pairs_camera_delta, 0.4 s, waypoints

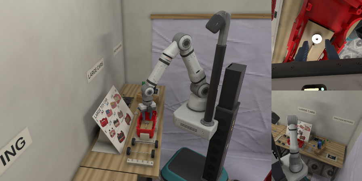R 81 196 1332, 2 89 45, 94 -17 30, 40. Camera 867, -2 -89 -45

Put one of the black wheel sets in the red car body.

position x=-12 y=-12 z=-60 rotation rx=-0.2 ry=-8.5 rz=-4.4 grip=-11
